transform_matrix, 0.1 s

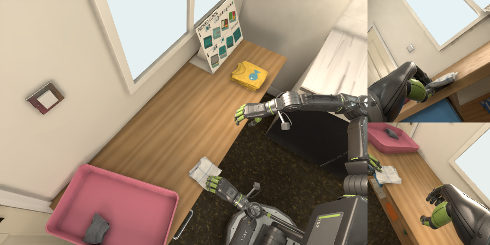R 508 -267 161, 15 8 -99, 85 50 17, 41, tips 15 19 125, 21 75 125, 4 75 125, -13 75 122, -28 77 109. L 499 5 25, 82 1 -57, -57 -3 -82, 0, tips 15 -33 124, 21 -48 125, 4 -48 126, -12 -47 122, -28 -49 109. Base. Camera 455 266 980, 30 -39 -87, -80 -60 -1
right matrix: -0.505 0.850 0.149 0.508 0.863 0.498 0.085 -0.267 -0.002 0.171 -0.985 0.161; gripper: 0.041; thumb: 0.015 0.019 0.125; index: 0.021 0.075 0.125; middle: 0.004 0.075 0.125; ring: -0.013 0.075 0.122; little: -0.028 0.077 0.109
left matrix: 0.024 -0.570 0.821 0.499 -1.000 -0.028 0.010 0.005 0.017 -0.821 -0.570 0.025; gripper: 0.000; thumb: 0.015 -0.033 0.124; index: 0.021 -0.048 0.125; middle: 0.004 -0.048 0.126; ring: -0.012 -0.047 0.122; little: -0.028 -0.049 0.109
base: 0.000 0.000 0.000

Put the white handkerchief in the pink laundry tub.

right matrix: -0.505 0.850 0.149 0.507 0.863 0.498 0.084 -0.267 -0.002 0.171 -0.985 0.162; little: -0.027 0.078 0.109
left matrix: 0.035 -0.654 0.756 0.510 -0.999 -0.037 0.015 0.005 0.018 -0.756 -0.655 0.055; thumb: 0.016 -0.042 0.122; index: 0.020 -0.042 0.123; middle: 0.004 -0.043 0.124; ring: -0.013 -0.047 0.122
